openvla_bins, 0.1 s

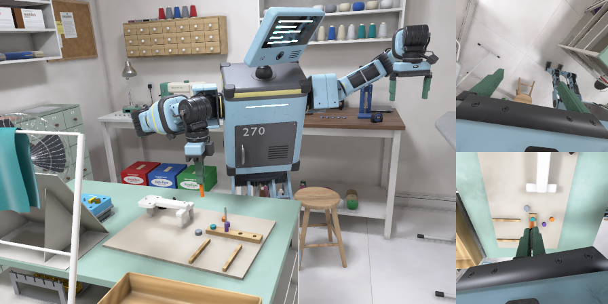R -81 80 1035, 6 95 31, 16 -31 94, 5. L 650 -200 1254, 5 95 31, -100 7 -5, 110. Base. Camera 1460, -5 -95 -31

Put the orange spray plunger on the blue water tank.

108 126 136 128 128 128 0 128 128 128 128 128 128 255 128 128 128
